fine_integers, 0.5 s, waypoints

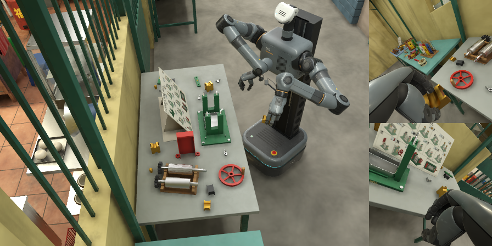R 319 -63 119, 1 0 -100, 53 -85 1, 19, tips 17 29 123, 25 64 125, 6 64 124, -14 64 121. L 548 320 281, 13 -8 -99, -84 -54 -7, 28, tips 17 -25 123, 26 -70 124, 6 -69 124, -14 -43 56. Base. Camera 1538 1029 1547, -37 -57 -73, -78 62 -9
31875,-6328,11890,30176,8589,111,1855,1670,2911,12346,2506,6414,12466,560,6418,12447,-1410,6398,12100,54780,31955,28084,27375,-15120,2379,2773,1703,-2513,12330,2558,-6956,12446,560,-6916,12426,-1360,-4323,5621,0,0,0

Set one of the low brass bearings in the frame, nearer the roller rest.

31863,-6348,11891,30183,8597,116,1900,1657,2913,12343,2525,6485,12456,560,6457,12367,-1431,6411,12105,59893,13900,31591,26158,-13875,4257,1269,2140,-5607,11145,2459,-5260,11946,560,-5345,11831,-1344,-4279,5659,2,0,-2
